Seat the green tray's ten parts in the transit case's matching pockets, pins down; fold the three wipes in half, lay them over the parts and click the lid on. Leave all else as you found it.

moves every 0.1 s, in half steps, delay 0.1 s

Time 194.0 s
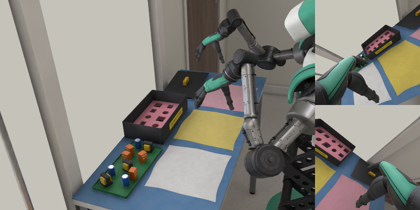C529 R547660633500600500408500540096t515488623i521606624m504606625r487607622l472604602e621672654 L540662529501600500592499461096t515512623i521394624m504394625r487393622l472396602e567671458

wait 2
Li501500500r500511501l500502501
Li502500500m501500500r500542494l502524507
Li502500500m502500500r502564467l506554496
Lr503551448l507561468
Ll504538454
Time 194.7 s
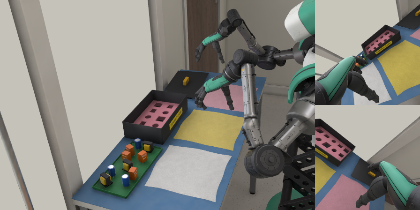C529 R547660633500600500408500540096t515488623i521606624m504606625r487607622l472604602e621672654 L540662529501600500592499461096t515512623i523395624m505394625r488437614l474423609e567671458

Ll502511463
Ll500500484
Lr500500495l501500494
Ll500500498 B502502500
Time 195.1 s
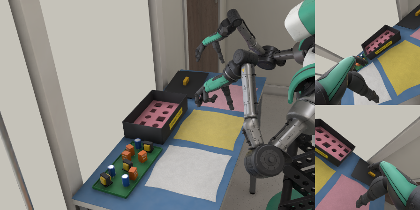C529 R547660633500600500408500540096t515488623i521606624m504606625r487607622l472604602e621672654 L540662529501600500592499461096t515512623i523394624m506394625r490460571l479461562e567671458

Lr500499497 B508505500
R498500499 L498500499 B516511500
B524516500
B530520500
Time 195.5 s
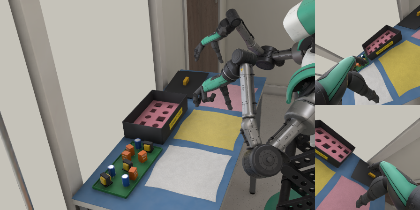C529 R545660632499600500408499540096t515488623i521606624m504606625r487607622l472604602e617672654 L538661528500600500592500461096t515512623i523394624m506394625r490460567l479461560e563671457

B534522500
B536524500
B536524500
B533522500
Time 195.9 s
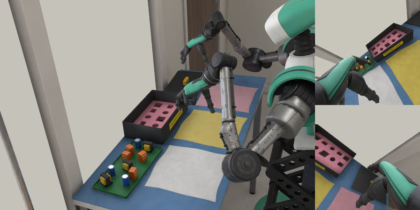C529 R528660629500600500408500540096t515488623i521606624m504606625r487607622l472604602e601673651 L521661525501600500592499461096t515512623i523394624m506394625r490460567l479461560e547671454

B528519500
B522515500
B515509500
hold
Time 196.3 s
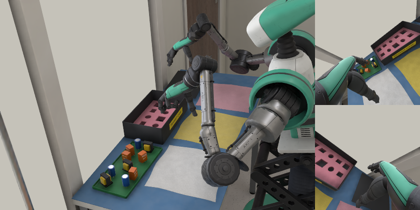C529 R513661626500600500408500540096t515488623i521606624m504606625r487607622l472604602e587672648 L506662522501600500592499461096t515512623i523394624m506394625r490460567l479461560e533671451

hold
hold
hold
hold
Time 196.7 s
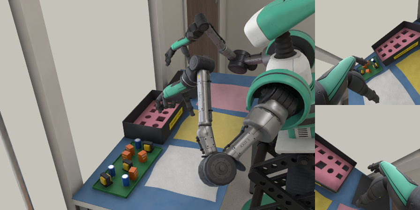C529 R512660626500600500408500540096t515488623i521606624m504606625r487607622l472604602e585672648 L505661522501600500592499461096t515512623i523394624m506394625r490460567l479461560e531671451

hold
hold
hold
hold
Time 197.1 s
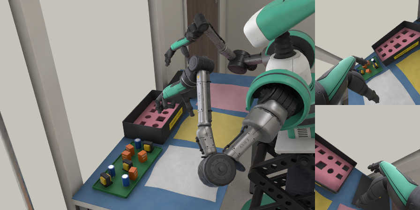C529 R512660626500600500408500540096t515488623i521606624m504606625r487607622l472604602e585673648 L505662522501600500592499461096t515512623i523394624m506394625r490460567l479461560e531671451

hold
Li501502501
R503498502500496500500 L497502500t500494501i501509501m500506500e502494494
R507498508500492500500e515492517 L495504504500498500500t500489501i500514501m500512500e503486490
R511498516500484500500e531484529 L488508506500494500500t500489501i500512500m500512500e502478484
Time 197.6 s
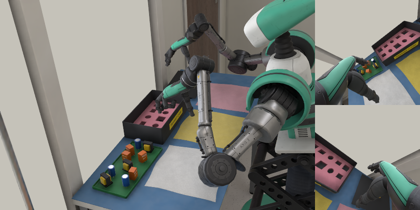C529 R512660626500600500408500539096t515488623i521606624m504606625r487607622l472604602e585673648 L505662522501600500592499461096t515511623i524398625m506395625r490460567l479461560e531671451

R514496524500476500500e542482538 L480512510500490500500t500488500i500510500m500512500e504474482
R519496528500470500500e550482539 L469520511500486500500t500487500i500511500m500512500e500474487
R521494532500466500500e553480539 L461524515502482501500t500487500i500512500m500512500e495478494
R523494533500466500500e554480535 L458528518502480501500t500487500i500511500m500512500e490484503
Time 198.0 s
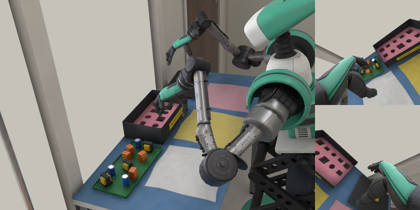C529 R515660630500600501403500524096t515488623i521606624m504606625r487607622l472604602e593669655 L500664524501600499594499467068t515495624i524414626m506411625r490460567l479461560e531666448

R521494534499466502500e547488527 L455528518502480501500t500489500i500506500m500512500e487488510
R521496532499466502500 L454530517500478500500t500491500i500505500m500505500e485492513
R521496532498464499500 L452530519500478500500t500498500i500504500m500505500e483502522
R521494532498464499500 L452530519500480503500t500498500
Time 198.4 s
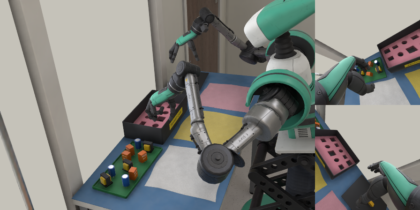C529 R519659637499600500400499499096t515488623i521606624m504606625r487607622l472604602e603666660 L491671528501600500598499481041t515481624i524424626m506425625r490460567l479461560e529663450

R521496532500466500500 L454530520500480503500t500496499i500504499m500504499r500500499l500500499
R523498533500466500500 L455530518500478503500t500499500i500501500m501501500l501500500
R521494534500466500500 L454528520502478501500
R521494534500466500500 L452530519500480500500t500501500
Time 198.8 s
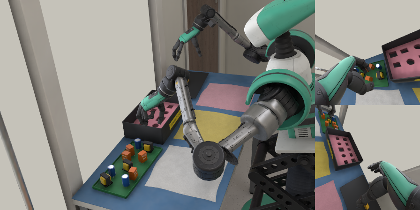C529 R524658644500600500403500474096t515488623i521606624m504606625r487607622l472604602e608666662 L481677532501600500600499496034t515478624i524429625m506428625r490460566l479461559e525666457

R521496532500466500500 L454530517499480502500
R521496532500466500500 L456528517500480503500
R521496532501466498500e505484506 L459526516500482503500
R519494530501468498500e510476510 L466522514500484500500
